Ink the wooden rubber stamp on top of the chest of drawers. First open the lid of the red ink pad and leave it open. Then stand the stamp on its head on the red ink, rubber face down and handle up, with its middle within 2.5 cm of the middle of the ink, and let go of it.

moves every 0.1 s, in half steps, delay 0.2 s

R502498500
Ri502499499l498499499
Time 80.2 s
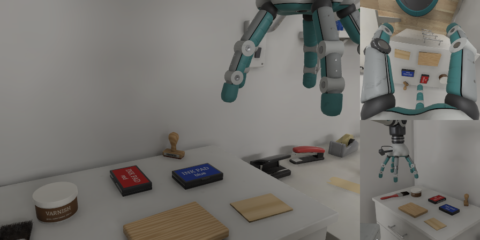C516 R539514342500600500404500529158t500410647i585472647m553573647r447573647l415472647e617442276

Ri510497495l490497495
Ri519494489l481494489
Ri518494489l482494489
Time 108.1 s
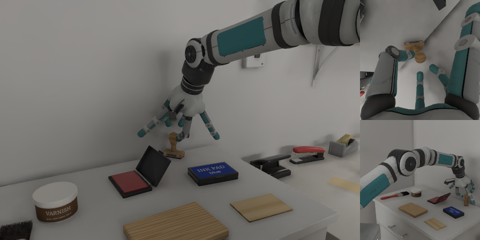C516 R500564452475587541480453586047t500469646i611464631m518525646r481527646l389464631e573492342

R498508502t500506501m496494501r504494501
Rt500510501m494492501r506492501
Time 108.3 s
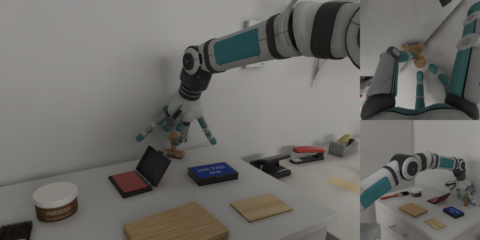C516 R499567454475587542480453586043t500471646i612464630m517524646r482525646l391465632e572497343

Rt500510500m494492500r507491500l499500499
Rt500505500m496495500r503496500
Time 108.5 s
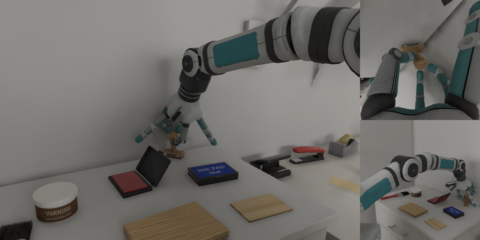C516 R499568454474587542480453586035t500475647i613463629m515520647r484522647l388463630e572499344

Rm498497498
Rt500507496i498500502m496494496r503496497l500500499
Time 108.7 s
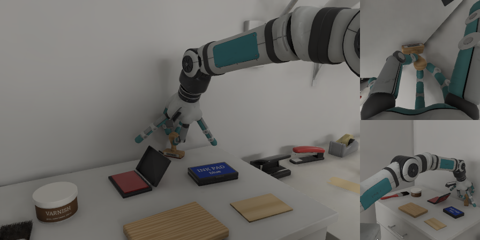C516 R499568454474587542480453586028t500479648i613463629m513518648r487518647l388463630e572499344

Rt500511494i495502505m494491494r505493495l502501502
R502496498t500514493i494502505m492489494r506491495l505502505
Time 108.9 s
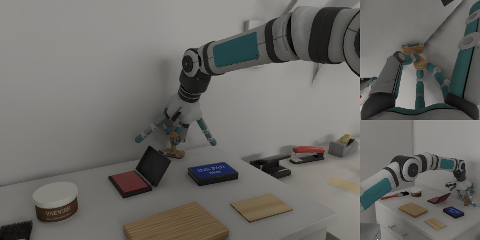C516 R499568454474587542480453586028t500479648i613463629m513518648r487518648l389464631e572499344

R502482496t500513493i493502506l506502505
R504464494i494502505l507502505
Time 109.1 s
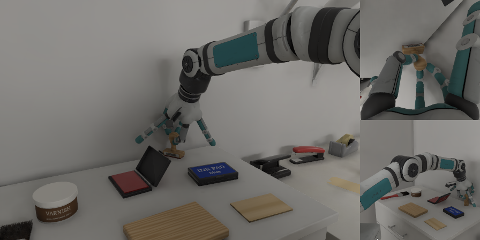C516 R499568454474587542480453586026t500480647i612464630m513518648r487517647l390464632e572499344

R504442488i494502505l506502504
R501430482500502500500i494502505m493489494r507492495l506502504
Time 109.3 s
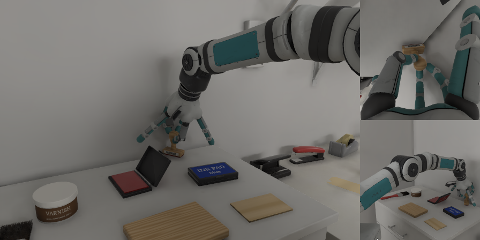C516 R499566454474587542480453586026t500480647i607465635m512518647r487517647l395466636e572499344

R493420464500510500500t500512494l507502504
R482422444500520500500
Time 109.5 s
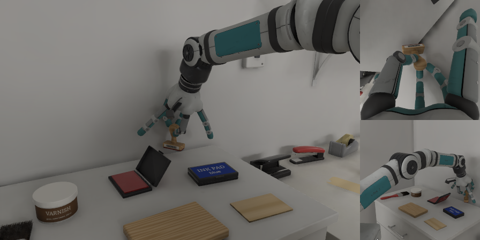C516 R499559453474587542480453586026t500480647i603466637m512518648r487517647l399467639e572496343

R468436425502526500500l506502503
R457458411500526500500l506502503
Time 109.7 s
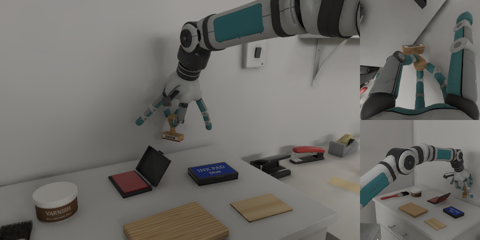C516 R498553451476587542483453587026t500480647i601467639m512518648r487517647l401468640e572491340

R449478407500524500500
R445490410500524500500l504501502
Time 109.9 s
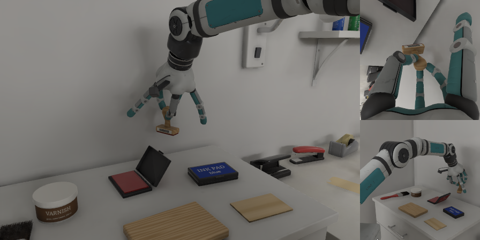C516 R493545441481587546494452588026t500480647i600468640m513518648r487517647l406469642e571484335

R443500410500526498500
R443508410500526500500
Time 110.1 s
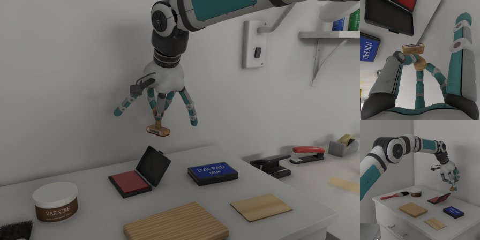C516 R487544431485587547502452588026t500480647i600468640m513518648r487517647l409470644e569480329

R446530418500526500500
R454548429500524500500
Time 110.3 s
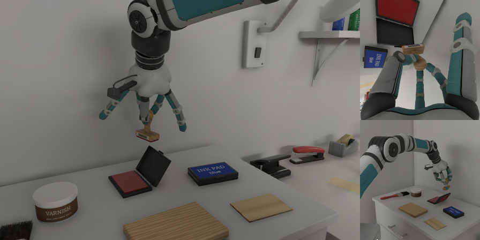C516 R483544424489587548508452588026t500480647i600468640m513518648r487517647l410471645e565480324

R471558457500520500500
R489556480500514500500
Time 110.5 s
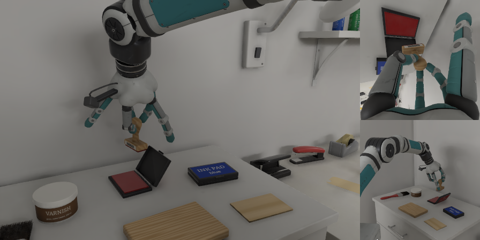C516 R475548413495587549518452586026t500480647i600468640m513518648r487517647l410471645e560481321

R500542494
R502526498
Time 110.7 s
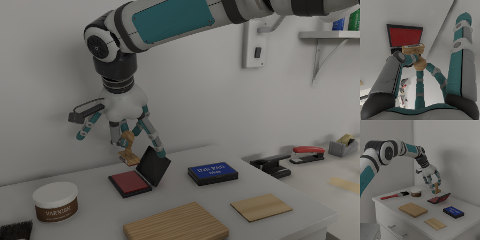C516 R472555410499587550524452584026t500480647i600468640m513518648r487517647l410471645e557484319

R504510498500500502500
R504504498
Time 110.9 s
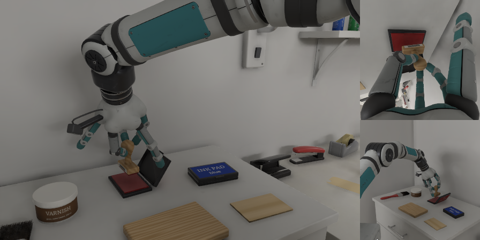C516 R472559409499587550525452584026t500480647i600468640m513518648r487517647l410471645e555486320

hold
hold
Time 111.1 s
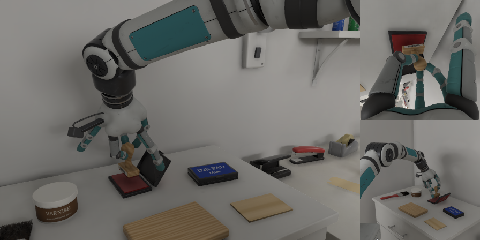C516 R472560409499587550526452584026t500480647i600468640m513518648r487517647l410471645e555487320

hold
hold
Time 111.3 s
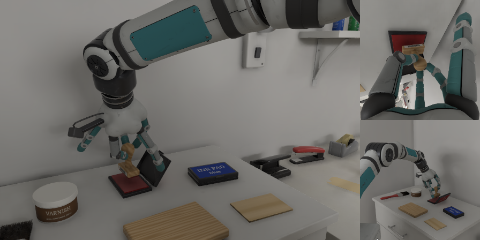C516 R472561409499587550526452584026t500480647i600468640m513518648r487517647l410471645e555486320

hold
hold
R502496500
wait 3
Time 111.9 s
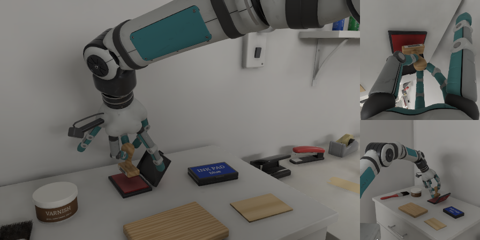C516 R472560409499587550526452584026t500480647i600468640m513518648r487517647l410471645e555486320

R502510498
R502520498
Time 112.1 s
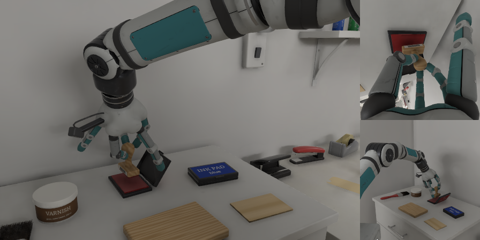C516 R472560410499587550526452584026t500480647i600468640m513518648r487517647l410471645e555487320

R502522498500500498500
R502514498
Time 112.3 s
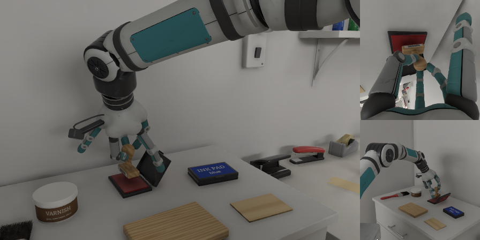C516 R472562409499587550526452584026t500480647i600468640m513518648r487517647l410471645e555487320

R502508498
R502504498
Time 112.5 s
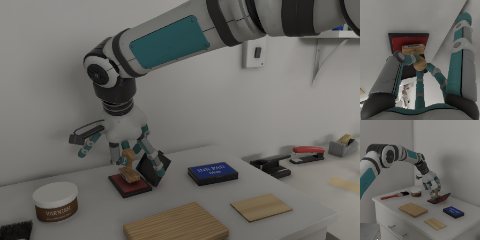C516 R472564410499587550526452584026t500480647i600468640m513518648r487517647l410471645e555488320

hold
hold
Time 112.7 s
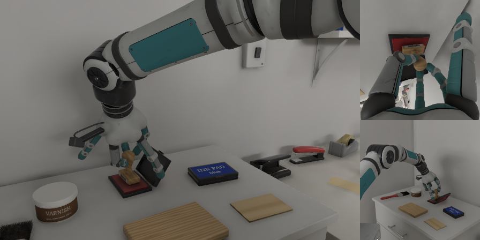C516 R472565410499587550525452584026t500480647i600468640m513518648r487517647l410471645e554488320

hold
hold
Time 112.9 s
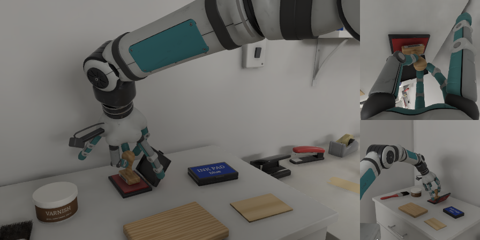C516 R472565410499587550525452584026t500480647i600468640m513518648r488517647l410471645e554489321

R502500496
hold
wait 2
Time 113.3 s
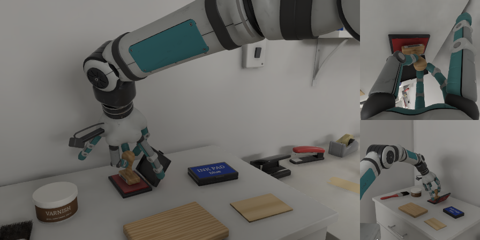C516 R472566410499587550525452584026t500480647i600468640m513518648r488517647l410471645e554489321

Rt500506497m497494497r504496498
Rt500499500m500499500r500499500
Rm500501500r499500500
Rr499501500
Rt500499500m500501500
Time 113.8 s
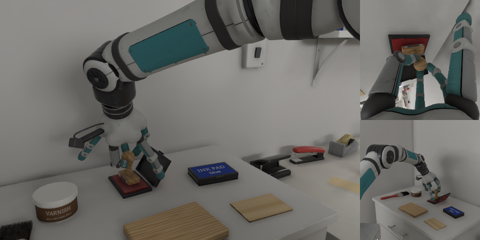C516 R472566409499587550525452584028t500479647i600468640m514518648r487518647l410471645e554489320

hold
Rt500494499i501500499m503504499r497504499l498500499
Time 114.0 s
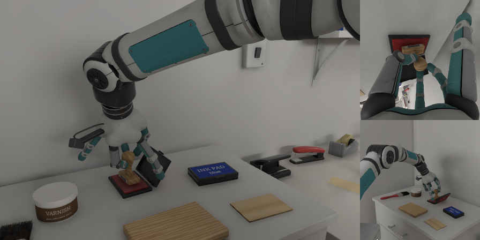C516 R472566409500587549525452584030t500479647i600468640m514520648r486519647l410471645e554489320

Rt500492499i506498495m505506498r495507499l488496493
Rt500490500i510497492m505507499r494508500l484495491
Rr496505500l485495490
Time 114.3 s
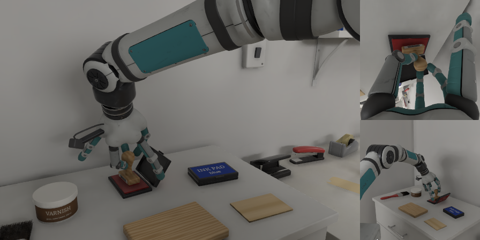C516 R472566409500587549525452584031t500478647i600468640m514520648r486519647l410471645e554489320

Ri507497494m502502500l488496491
Rt500499500i505498496l495498496
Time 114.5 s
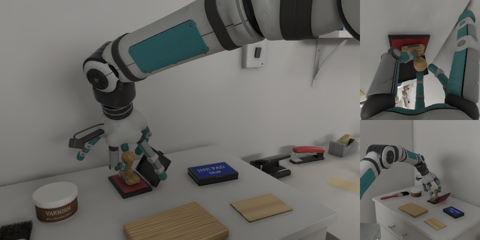C516 R472566409499587549525452584040t500472646i603467638m517523647r483523646l404469642e554489320

Rl493498493
R502496498l496499496
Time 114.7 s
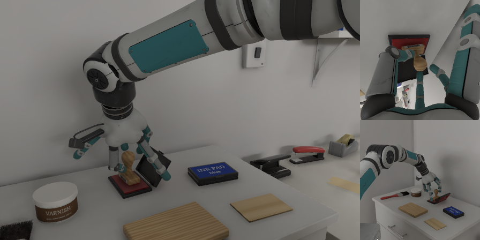C516 R472566409499587549525452584049t500468647i609465633m519526647r481526646l394466635e554489320

R502490496i502500498
R502484492
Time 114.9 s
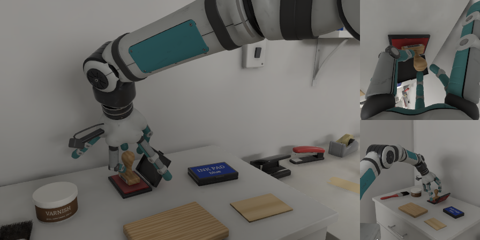C516 R472566409499587550525452584049t500467647i612464630m519526647r481526646l391464633e554489320

R503468482
R503446472i503499497
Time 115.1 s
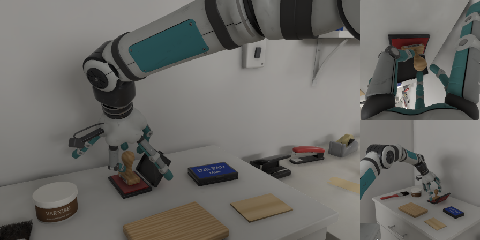C516 R472566409499587550525452584049t500467647i611464631m519526647r481526646l389464630e554488320

R505432468
R507436470
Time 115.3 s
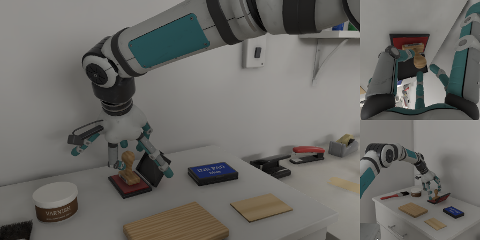C516 R472563408499587549525452584049t500467647i611464631m519526647r481526646l388464630e555486319

R509442474
R511444476i502499498
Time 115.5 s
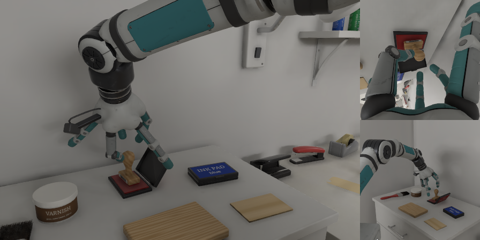C516 R472555404499587550525452584049t500467647i611464631m519526647r481526646l388464630e557482317

R517434471
R527420461
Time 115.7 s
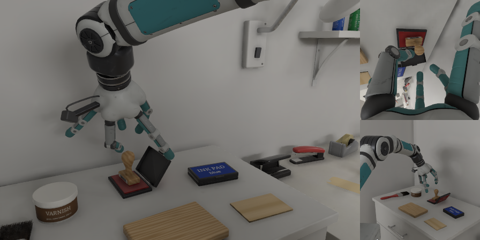C516 R473551402499587550525452584049t500467647i612464630m519526647r481526646l388464630e558478315

R531428459i500500499
R527454467
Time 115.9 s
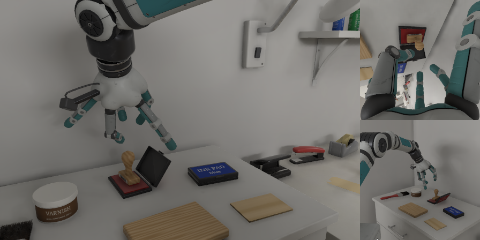C516 R475543399499587550525452584049t500467647i613464629m519526647r481526646l388464630e561474312

R516478484
R506492494i503499497
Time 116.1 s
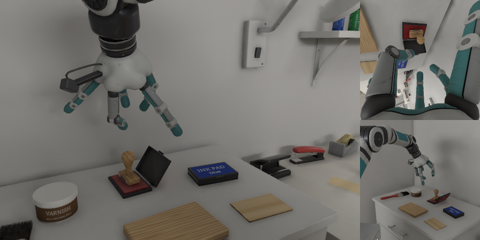C516 R478534394499587550525452584049t500467647i613463629m519526647r481526646l388464630e565468309

Ri504499496
Ri504499496
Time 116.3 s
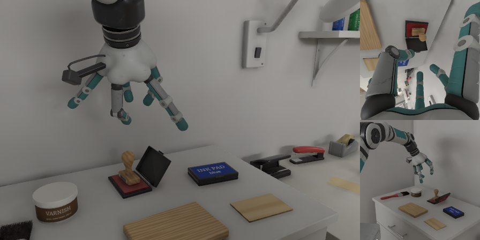C516 R479532392499587550525452584049t500467647i610464632m519526647r480526646l388464630e567466307

Ri504499496
hold
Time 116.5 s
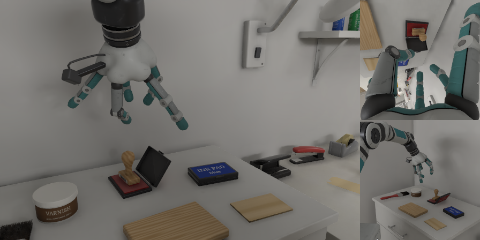C516 R479532392499587550525452584049t500467647i610464632m519526647r481526646l388464630e567466307

hold
hold
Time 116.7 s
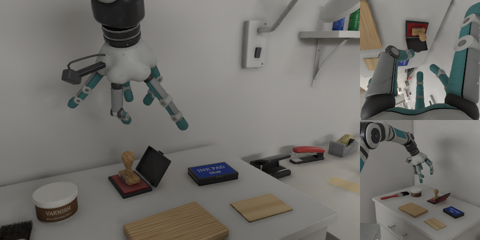C516 R479532392499587550525452584049t500467647i610464632m519526647r481526646l388464630e567466307

hold
hold
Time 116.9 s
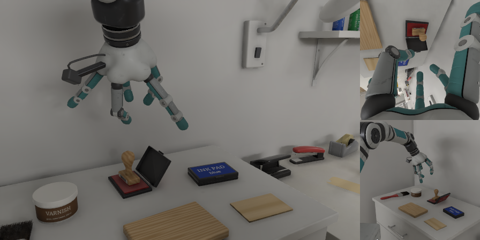C516 R479532392499587550525452584049t500467647i611464631m519526647r481526646l388464630e567466307

hold
hold
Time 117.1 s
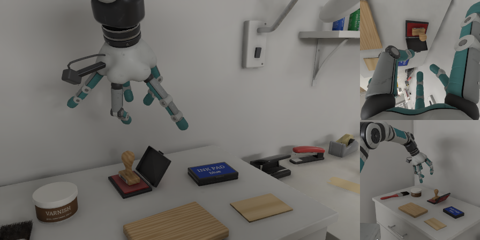C516 R479532392499587550525452584049t500467647i611464631m519526647r481526646l388464630e567466307

done
